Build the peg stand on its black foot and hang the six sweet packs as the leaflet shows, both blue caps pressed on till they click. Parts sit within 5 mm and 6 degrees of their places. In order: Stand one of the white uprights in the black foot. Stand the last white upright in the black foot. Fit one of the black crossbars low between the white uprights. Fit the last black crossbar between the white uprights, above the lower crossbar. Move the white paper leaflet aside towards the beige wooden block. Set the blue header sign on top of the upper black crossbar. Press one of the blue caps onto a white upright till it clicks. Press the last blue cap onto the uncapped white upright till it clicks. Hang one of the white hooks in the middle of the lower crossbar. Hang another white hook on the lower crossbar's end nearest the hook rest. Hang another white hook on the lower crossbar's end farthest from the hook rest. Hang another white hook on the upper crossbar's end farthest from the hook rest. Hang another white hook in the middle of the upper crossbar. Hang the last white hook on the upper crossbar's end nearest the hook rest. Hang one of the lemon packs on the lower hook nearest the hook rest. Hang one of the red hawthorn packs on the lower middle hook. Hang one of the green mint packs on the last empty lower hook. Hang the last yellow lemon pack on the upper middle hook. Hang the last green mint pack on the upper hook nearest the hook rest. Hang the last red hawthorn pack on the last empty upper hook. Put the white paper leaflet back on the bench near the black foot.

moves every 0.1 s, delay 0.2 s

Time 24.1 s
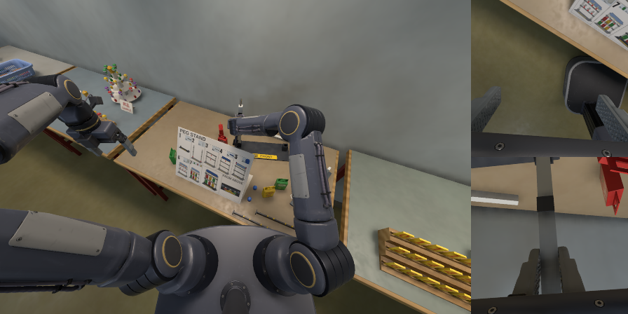C555 R508656420508564576401500511020e545572327 L399610332500600500600500500110e422534259 E500554

R501499499500500500522
hold
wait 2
R501499499
hold
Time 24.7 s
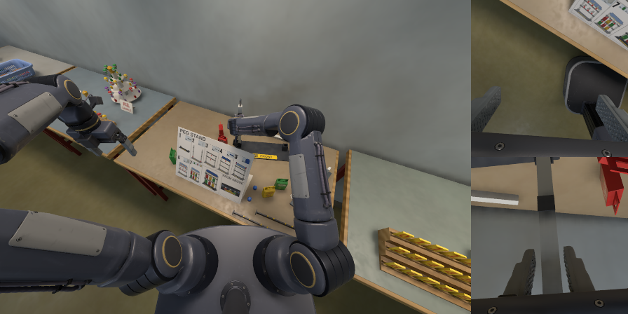C555 R508656420508564576401500511039e545572328 L399610332500600500600500500110e422534259 E500554

R501498498
R501495494
R500490488
R501486481500501502500
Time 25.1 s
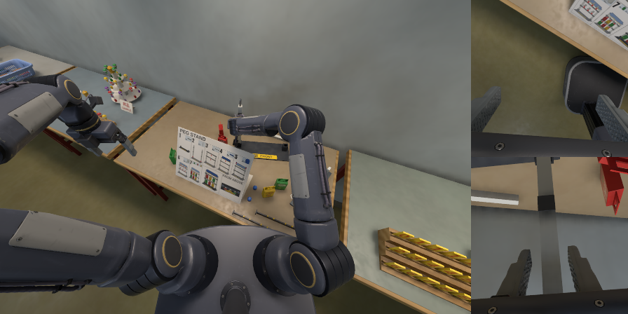C555 R508656420508564576401500511042e545572327 L399610332500600500600500500110e422534259 E500554

R504485475499503506500
R512494476496508515500
R521506479493513524500e533492496
R528514484490517530500
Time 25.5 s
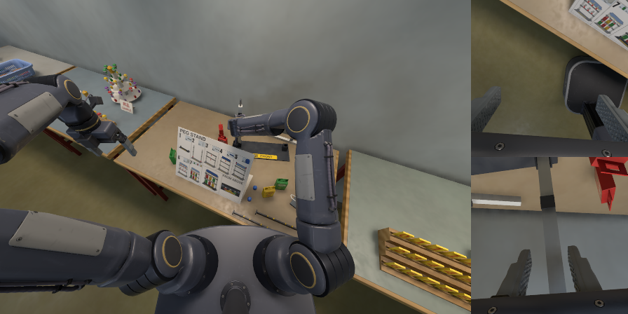C555 R509651412506565576401494513042e547565324 L399610332500600500600500500110e422534259 E500554

R531516486489519531500
R534517487488520531500
R536516488488520529500
R540517490486521529500
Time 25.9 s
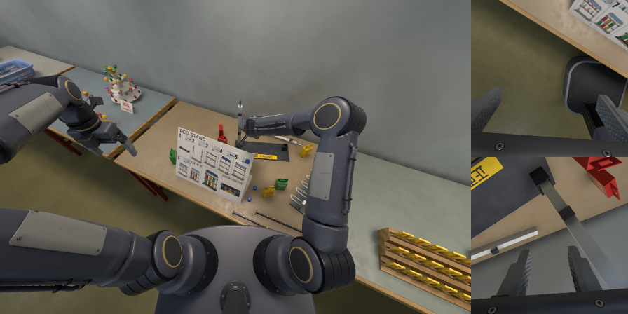C555 R520657406495575566418459540042e562563322 L399611332500600500600500500110e421534259 E500554

R542516492485521528500
R545517494483521527500
R547517494482522526500
R546516495482522525500e556544487
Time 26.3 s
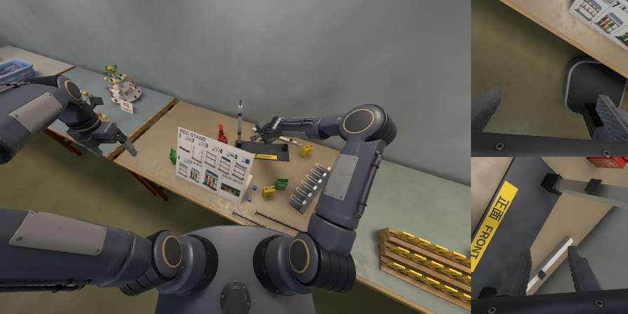C555 R537664403480582553456444570042e581568319 L399611332500600500600500500110e422534259 E500554

R547515495481522524500
R548515496479522522500
R548515497478522521500
R548515498478523520500
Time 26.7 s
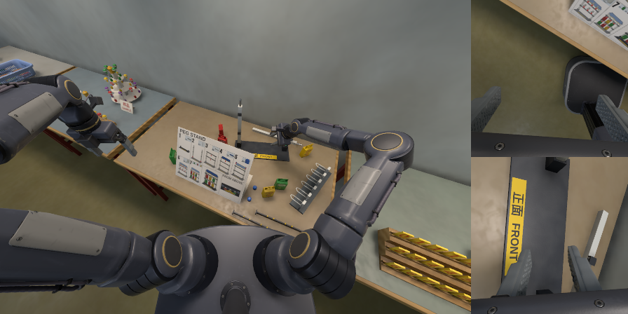C555 R556670401465585539499458591042e604584314 L399610332500600500600500500110e421534259 E500554

R546514498479521518500
R534509499484515513500
R522506499489510508500
R510502499
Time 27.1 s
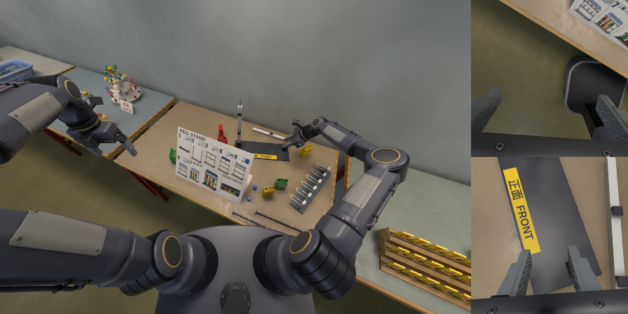C555 R575676400452584526535492593042e612598312 L399610332500600500600500500110e421534259 E500554

hold
R500499499500500500500
hold
hold
hold
